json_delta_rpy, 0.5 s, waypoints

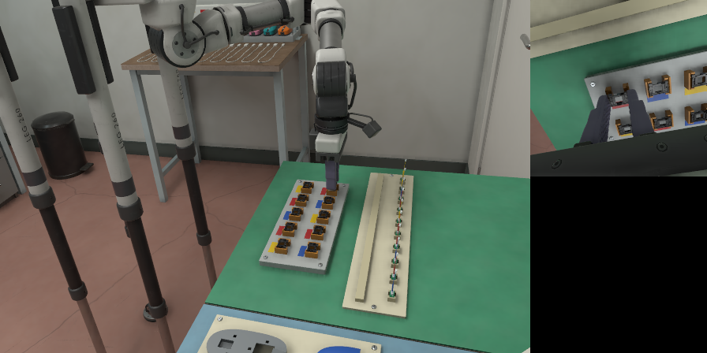R 607 -98 843, 0 1 -100, 0 -100 -1, 23. Base. Camera 752 -934 1346, -29 82 -50, 95 29 -8

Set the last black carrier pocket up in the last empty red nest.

{"arm": {"position": {"x": 0.0, "y": 0.0, "z": -8.5}, "rotation": {"roll": -0.4, "pitch": 0.0, "yaw": 0.1}, "grip": 0.35}, "base": {"forward": -0.5, "left": 0.3, "turn_left": 0.0}}
